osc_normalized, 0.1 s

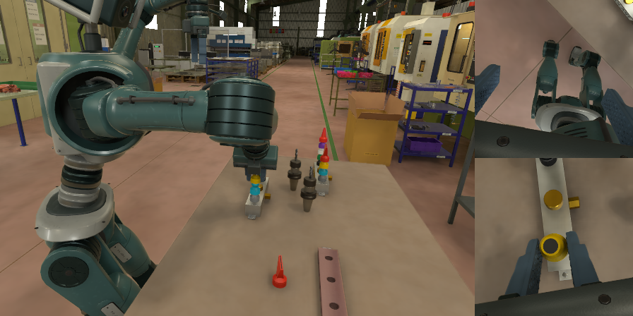R 417 -105 112, 24 51 -82, 90 -44 -1, 27. L 314 159 416, 0 0 -100, 0 -100 0, 110. Base. Camera 108 -860 457, 30 89 -34, 95 -31 2

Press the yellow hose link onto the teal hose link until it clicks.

[0.002, 0.002, -0.046, 0.000, 0.000, 0.000, 1.00, 0.000, 0.000, 0.000, 0.000, 0.000, 0.000, -1.00, 0.000, 0.000, 0.000]
